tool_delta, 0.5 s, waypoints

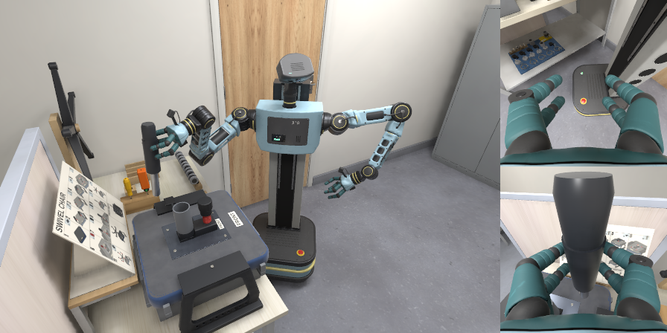R -341 451 855, -73 25 -64, -66 0 75, 41, tips 18 -28 130, 19 29 131, -19 29 131, -19 -28 130. L 391 887 1193, -78 60 19, 24 0 97, 59, tips 19 38 131, 19 -37 131, -19 -37 131, -19 37 131. Base. Camera 1635, -1 52 85, 100 2 0

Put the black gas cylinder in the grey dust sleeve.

R503380479523491493485t500526491i500458480m500458480r500541479 L500500499500500500501t500500500i500499500m500500500r500500500 B500500500
